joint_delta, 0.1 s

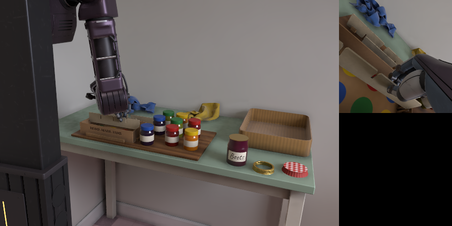R joints -2 10 -34 98 -32 -66 54, 418 -87 881, 12 -13 -98, 96 -22 15, 0, tips 13 33 104, 23 42 104, 7 44 106, -8 32 50, -18 33 47. Torso joints 862. Base. Camera -751 -594 1315, 92 24 -30, 26 -97 3

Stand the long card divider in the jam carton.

R503496497460489528523500t504526486i493489494m497486492r500500500l500500501 B500500500
